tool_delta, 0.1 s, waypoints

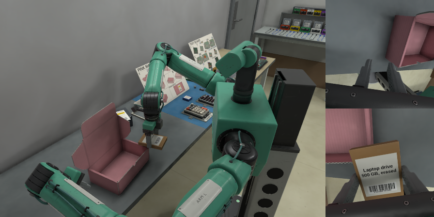R -49 694 869, 1 100 1, 33 -1 94, 80. L -283 685 564, 25 84 48, 38 -55 74, 30. Base. Camera 812, 0 52 86, 100 0 0

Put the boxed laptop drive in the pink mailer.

R563404494501500508498 L500500501502501500500 B500500501
